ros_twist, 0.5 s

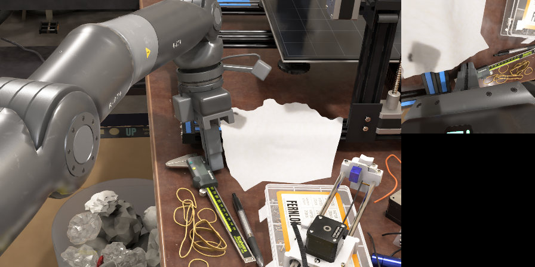R 451 677 17, 16 -25 -95, 21 -94 28, 4. Camera 318 -138 636, 11 82 -57, 99 -11 4

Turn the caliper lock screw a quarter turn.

twist: {linear: {x: -0.005, y: -0.003, z: 0.000}, angular: {x: -0.04, y: -0.02, z: 0.00}}
gripper: {position: 0.000}
